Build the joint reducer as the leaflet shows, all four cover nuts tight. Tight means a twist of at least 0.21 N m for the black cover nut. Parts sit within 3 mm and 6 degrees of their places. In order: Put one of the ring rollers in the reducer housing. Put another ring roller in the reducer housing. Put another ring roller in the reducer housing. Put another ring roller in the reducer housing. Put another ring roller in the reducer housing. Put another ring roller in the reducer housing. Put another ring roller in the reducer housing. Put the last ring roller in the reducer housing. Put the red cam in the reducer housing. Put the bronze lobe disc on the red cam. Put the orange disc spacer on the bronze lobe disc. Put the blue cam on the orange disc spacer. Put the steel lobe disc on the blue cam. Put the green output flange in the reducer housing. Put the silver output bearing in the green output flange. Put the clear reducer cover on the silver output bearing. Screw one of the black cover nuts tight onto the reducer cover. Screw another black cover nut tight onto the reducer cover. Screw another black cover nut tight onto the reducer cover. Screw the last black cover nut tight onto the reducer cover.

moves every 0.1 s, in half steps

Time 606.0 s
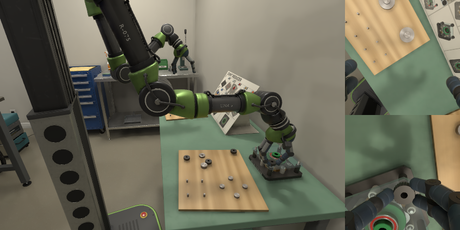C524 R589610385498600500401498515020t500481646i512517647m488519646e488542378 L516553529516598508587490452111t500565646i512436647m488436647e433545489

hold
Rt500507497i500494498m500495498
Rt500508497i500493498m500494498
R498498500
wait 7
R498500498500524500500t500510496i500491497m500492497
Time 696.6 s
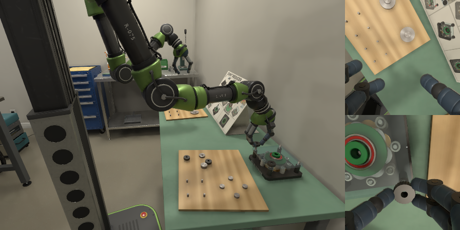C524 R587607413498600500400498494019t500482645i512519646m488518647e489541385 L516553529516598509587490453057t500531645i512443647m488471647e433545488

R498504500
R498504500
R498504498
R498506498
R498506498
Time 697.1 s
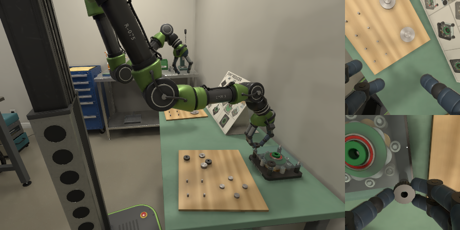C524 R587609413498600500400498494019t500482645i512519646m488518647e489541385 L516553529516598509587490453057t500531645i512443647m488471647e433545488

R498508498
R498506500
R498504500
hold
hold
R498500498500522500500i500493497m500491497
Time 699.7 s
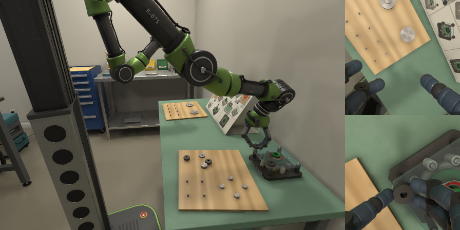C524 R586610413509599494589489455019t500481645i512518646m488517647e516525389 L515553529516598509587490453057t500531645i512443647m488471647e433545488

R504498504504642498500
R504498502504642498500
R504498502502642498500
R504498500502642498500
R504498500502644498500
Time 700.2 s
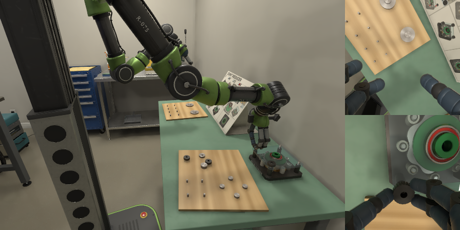C524 R586610414500599488507488401019t500481645i512518646m488517647e505534384 L515553529516598509587490453057t500531645i512443647m488471647e433545488

R504498498502644496500m500490497
R504498498502640496500
R504498498502632496500
R502498498500618496500
R502498498500580496500
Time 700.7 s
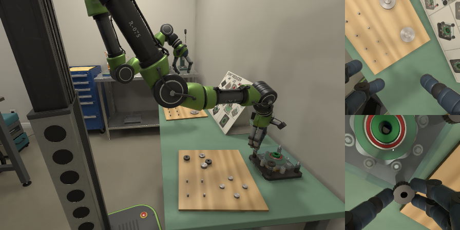C524 R586610414491599494421489439019t500481645i512518646m488517647e495539384 L515553529516598509587490453057t500531645i512443647m488471647e433545488

R502498500500542496500
hold
hold
hold
hold
Rt500510497i500490496m500488495
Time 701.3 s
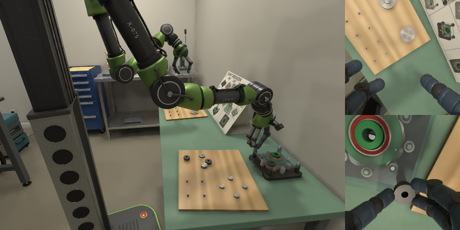C524 R587610414491600495411490455019t500482645i512519646m488518647e494539384 L515553529516598509587490452057t500531645i512443647m488471647e433545488

Rt500509498i500491497m500488496
R498496498500492500500t500504499i500495498m500494498
R498494498500478500500t500500499i500501500m500500501
R498492500500446500500t500499500i500502500m500502500
R496490500500408502500t500498500i500503500m500503500
R496492500500378500500t500497500i500504500m500504499
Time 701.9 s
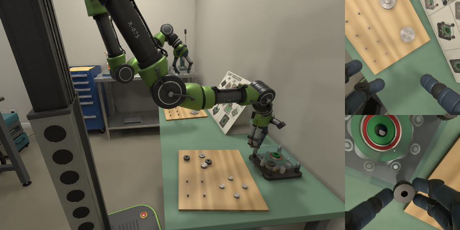C524 R587609414492599493426489433023t500480645i512521646m488520648e495539384 L516553529516598509587490453057t500531645i512443647m488471647e433545488

R496494500500362500500t500497500i500502500
R496496502502358500500t500498499
R496498502502356500500
R496498502502356500500
R496496500502356502500t500499500m500501500
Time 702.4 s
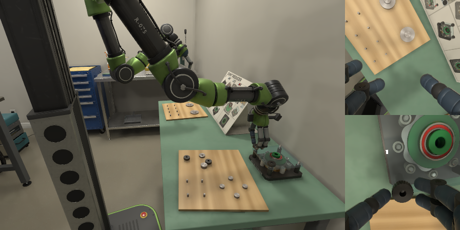C524 R586609414503599489518488402029t500477644i512523646m488523647e505534384 L516553529516598509587490453057t500531645i512443647m488471647e433545488

R496496498502358502500t500499501i500501500
R496496498500358502500
R496496498500358502500
R496496498500356502500
R496496496500356502500
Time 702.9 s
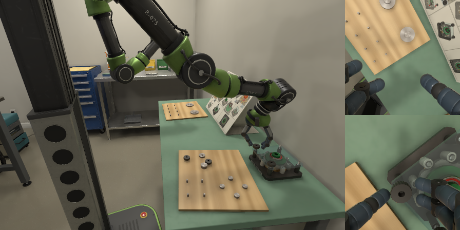C524 R586609413511599497593488466031t500476645i512524646m488524647e516525389 L516553529516598509587490452057t500531645i512443647m488471647e433545488

R496496496498356502500
R496496496498358500500
R496498496498358500500
R498498498498358500500
R498498496498356500500
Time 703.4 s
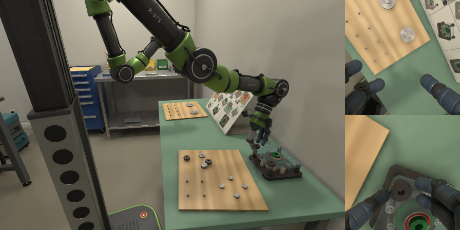C524 R586609413509599508576488563031t500476645i512524646m488524647e517523394 L516553529516598509587490453057t500531645i512443647m488471647e433545488

R498498498498356500500
R500498496498356500500
R500500498498356498500
R500502498498356498500
R500504498498362498500
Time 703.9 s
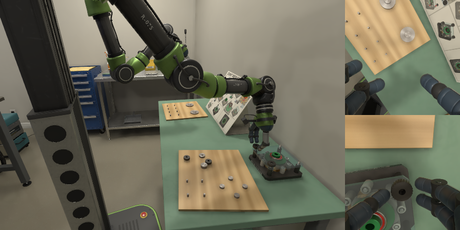C524 R587609413498599511483488598031t500476645i512524646m488524647e506531393 L515553529516598509587490453057t500531645i512443647m488471647e433545488

R500504500498372498500
R500504498500404498500
R500502498500444498500
hold
hold
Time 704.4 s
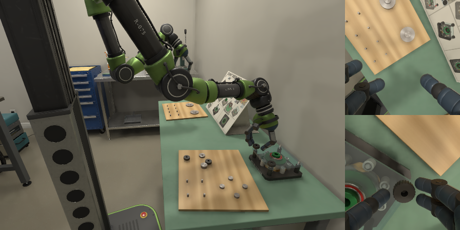C524 R587610413492599507429489569031t500476645i512524646m488524647e499536390 L515553529516598509587490453057t500531645i512443647m488471647e433545488

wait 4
R496498500
hold
hold
hold
Rt500505500i500495500m500494500
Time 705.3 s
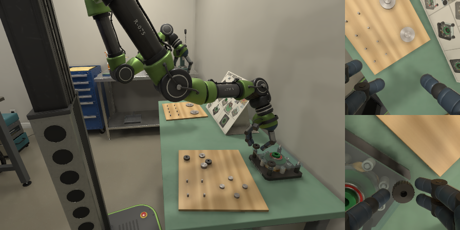C524 R587610413492599507428489569031t500476645i512524646m488524647e499536390 L516553529516598509587490453057t500531645i512443647m488471647e433545488

hold
Rt500505500m500494500
Rt500502500i500495500m500494500
Rt500499500i500499500m500494500
Rt500503499i500498499m500497499
Rt500508497i500495498m500495497
Rt500511497i500494498m500495497
R498498498500508500500t500509497
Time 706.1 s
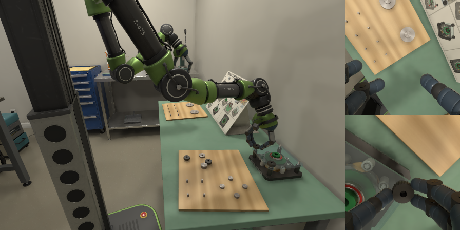C524 R587610413492599507428490569020t500481645i512519646m488517647e499536390 L516553529516598509587490453057t500531645i512443647m488471647e433545488

R496498498500542500500m500494498
R496498498500580500500
R494498498500614500500i500494498
R494498498500634500500t500509497m500493498
R494498498500646500500t500510497i500493498
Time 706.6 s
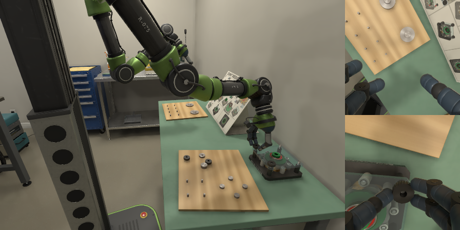C524 R586610413498599511477489597019t500481645i512518646m488516646e505532393 L516553529516598509587490452057t500531645i512443647m488471647e433545488

R494498498500650502500t500512496i500493498m500492498
R494498500498650502500i500492498
R494498500500650502500
R494496502500650502500m500493497
R494498504500650502500
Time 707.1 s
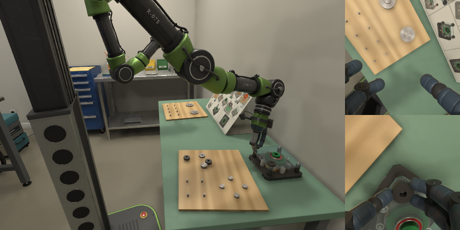C524 R586610413510599507575488565019t500481645i512517646m488516647e516523394 L515553529516598509587490452057t500531645i512443647m488471647e433545488

R496498504502650504500
R496498504502650502500
R498496504504650502500
R500498506502650500500
R500498506504650500500
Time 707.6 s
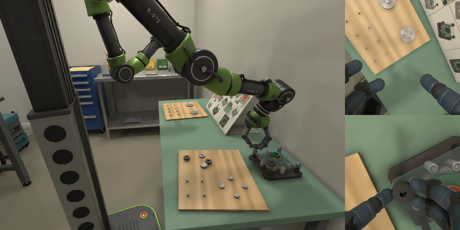C524 R586610413510599495593489464019t500481645i512517646m488516646e517524389 L515553529516598509587490453057t500531645i512443647m488471647e433545488

R502496504504650500500
R502498504504650498500
R504498504502650498500
R504498502502650498500
R504498500504650498500
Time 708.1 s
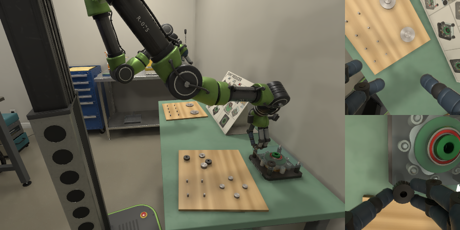C524 R586610414501599488512488401019t500481645i512518646m488516646e505533385 L515553529516598509587490453057t500531645i512443647m488471647e433545488

R504498500502650498500
R504498498502648498500
R504498498502640496500
R504496498502622496500
R502496498502580496500
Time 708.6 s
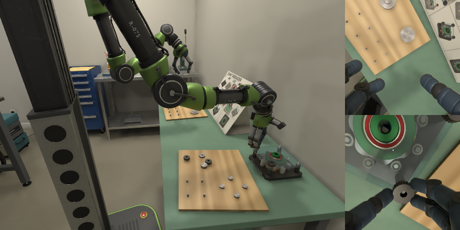C524 R586610414491599494421489440019t500481645i512518646m488516646e495539384 L515553529516598509587490453057t500531645i512443647m488471647e433545488

hold
R500498498500514498500
hold
hold
R500496498498498500500t500510496
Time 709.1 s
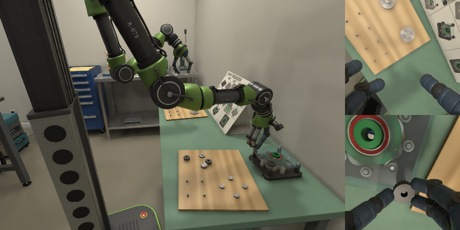C524 R587610414491600496411490455019t500482645i512518647m488517646e494539384 L515553529516598509587490452057t500531645i512443647m488471647e433545488

R500494498500486500500t500505499i500496499m500496499
R498492498500466500500t500499500i500501500m500501500
R498492498500430500500t500498500i500501500m500502500
R496490498500394500500t500497500i500502500m500503500
R496494500500368500500t500497500i500504500m500503500
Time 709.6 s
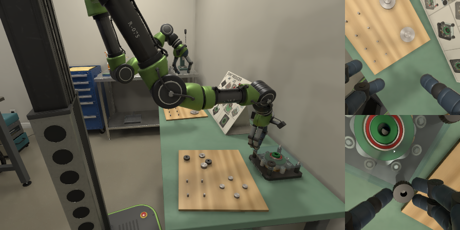C524 R586609413493599492431489429024t500479645i512520647m488519647e495539384 L516553529516598509587490452057t500531645i512443647m488471647e433545488

R494496502502358500500t500497500m500503500
R496498502502356500500
R496496502502356500500
R496496502502356502500m500502500
R496496500502358502500
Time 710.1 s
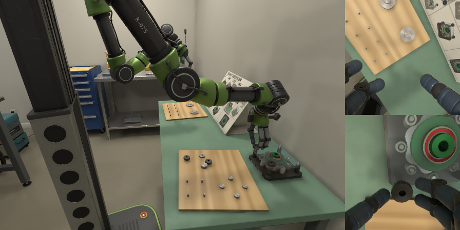C524 R586609413504599489526488404030t500476645i512524647m488522647e506533385 L516553529516598509587490452057t500531645i512443647m488471647e433545488

R494498498500358502500
R494498498500358502500
R494498498500356502500
R494496498500356502500
R496496496498356502500
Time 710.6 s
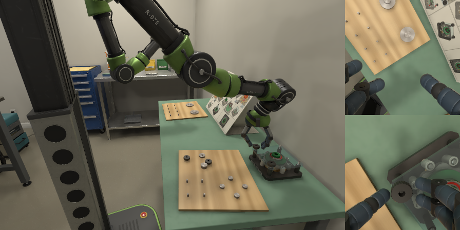C524 R586609413511599498596488474031t500476645i512524647m488524647e517525389 L516553529516598509587490453057t500531645i512443647m488471647e433545488

R496496496498358502500
R498496496498358502500
R498498496498358500500
R498496498498356500500
R498498496498356500500
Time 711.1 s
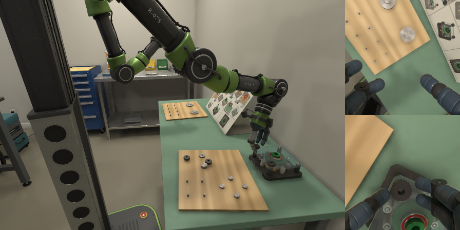C524 R586609413508599508571488570031t500476645i512524647m488524647e516524394 L516553529516598509587490453057t500531645i512443647m488471647e433545488

R498498498498356500500
R500498498498356500500
R500500498498356498500
R500502498498358498500
R500504498500366498500
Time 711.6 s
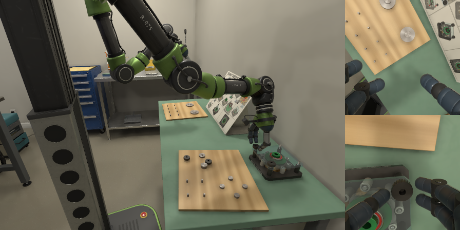C524 R586609413497599511475489596031t500476645i512524647m488524647e505532393 L515553529516598509587490453057t500531645i512443647m488471647e433545488

R500504500500382498500
R500504498500420498500
R500502498500458496500
R498500498500484498500
hold
